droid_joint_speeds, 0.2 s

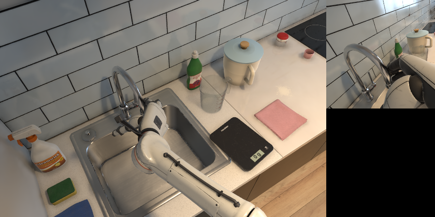R joints 27 -6 103 -65 51 114, 571 -393 1132, 71 -29 -64, -38 -93 0, 136, tips 21 -16 175, 30 148 177, 6 149 178, -18 150 173, -40 147 146. Torso joints 344. Camera 274 123 1895, 20 -59 -78, -97 -25 -6

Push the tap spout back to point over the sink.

[-0.20, 0.07, -0.05, -0.24, 0.23, 0.18, 0.00, 0.000, 0.000, 0.000, 0.004, 0.009, -0.003, 0.000, 0.000, 0.000, 0.000, 0.000, 0.000, 0.000, 0.000, 0.000, 0.000]
